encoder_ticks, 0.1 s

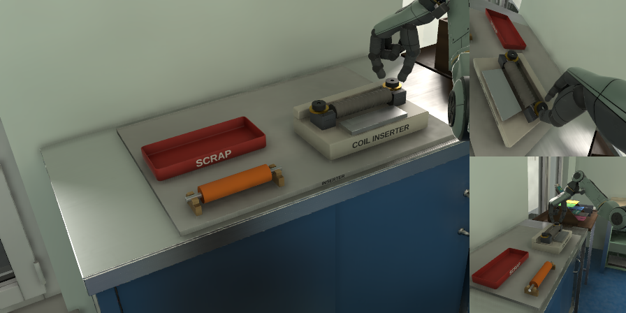R joints 29 47 74 34 -101 -54, 724 -215 118, 0 0 -100, 79 61 0, 13, tips 20 35 149, 21 80 151, 8 53 89, -13 49 80. Torso joints 643. Camera -280 421 644, 82 -22 -52, -31 -95 -9
2374,2581,2887,2438,895,1435,13,20,35,149,21,80,151,8,53,89,-13,49,80,643

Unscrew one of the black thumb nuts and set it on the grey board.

2356,2522,3006,2338,945,1641,7,20,39,149,21,75,151,8,53,89,-13,49,79,643
